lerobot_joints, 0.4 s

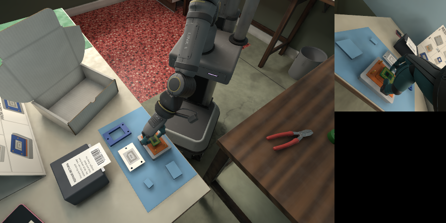R joints -15 35 -7 102 -57 23 90, 568 24 30, 1 -1 -100, 87 -50 1, 16, tips 14 19 91, 14 57 92, 5 37 57. Torso joints 507. Base. Camera 824 176 604, -54 -22 -81, -41 91 2
{"j1.pos": -15.2, "j2.pos": 35.0, "j3.pos": -7.2, "j4.pos": 102.2, "j5.pos": -56.8, "j6.pos": 23.1, "j7.pos": 89.7, "grip.pos": 19, "thumb_x.pos": 14.0, "thumb_y.pos": 18.8, "thumb_z.pos": 90.9, "index_x.pos": 14.2, "index_y.pos": 56.8, "index_z.pos": 91.6, "middle_x.pos": 5.1, "middle_y.pos": 37.0, "middle_z.pos": 57.0, "t1.pos": 506.7, "forward.pos": 0.0, "left.pos": 0.0, "turn_left.pos": 0.0}

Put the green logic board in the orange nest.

{"j1.pos": -21.5, "j2.pos": 36.3, "j3.pos": -13.6, "j4.pos": 104.2, "j5.pos": -64.4, "j6.pos": 19.8, "j7.pos": 99.3, "grip.pos": 15, "thumb_x.pos": 13.7, "thumb_y.pos": 20.3, "thumb_z.pos": 89.9, "index_x.pos": 14.8, "index_y.pos": 53.7, "index_z.pos": 90.6, "middle_x.pos": 5.1, "middle_y.pos": 37.1, "middle_z.pos": 57.5, "t1.pos": 506.7, "forward.pos": 0.0, "left.pos": 0.0, "turn_left.pos": 0.0}
